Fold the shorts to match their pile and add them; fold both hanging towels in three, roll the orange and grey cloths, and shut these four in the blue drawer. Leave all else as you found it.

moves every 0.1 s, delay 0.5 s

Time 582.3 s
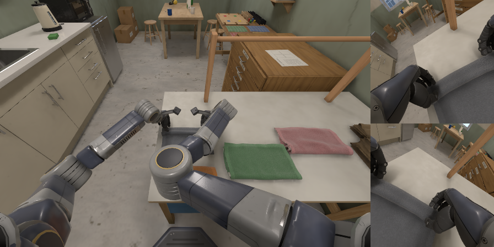C548 R523644371485598491499509600034t515523624i521572625m504573625r487572622l472575609e494579285 L477644371516598490501490400029t516474624i521430626m504429626r488429622l473427609e415604293 E500548

hold
hold
hold
hold
L500501499
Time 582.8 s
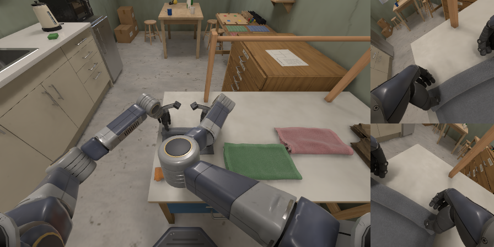C548 R523645374485598486499514599036t515521625i521572625m504572625r487573622l472575609e497578289 L477645374516598486501485401036t515479625i521428626m504427625r488428622l473426609e418602296 E500548

hold
hold
L501499499
hold
R501500499
R501502500 L501501500
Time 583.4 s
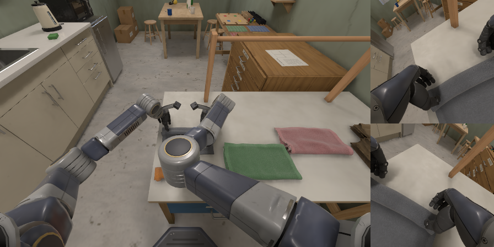C548 R523645374485598486499514599036t515521625i521572625m504572625r487573622l472575609e497578289 L477645374516598486501485401036t515479625i521428626m504427625r488428622l473426609e418602296 E500548

R500504501 L501504501
R500506501 L501506501
R501507501 L501506501501501500500
R501506501 L501505500
R500505500500501500500 L500504500
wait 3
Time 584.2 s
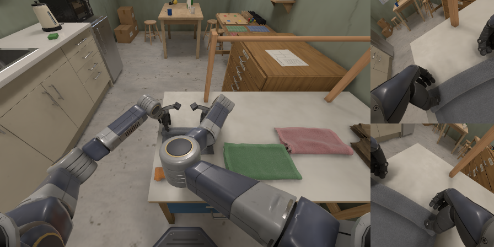C548 R523647375485598486499514599036t515521625i521572625m504572625r487573622l472575609e498579289 L478647375516598486500486401036t515479625i521428626m504427625r488428622l473426609e418603296 E500548

hold
R501500499 L501500499
R501501499 L501501499
L501502499
R500501499 L501503499
R500502499 L501503498
L501503498
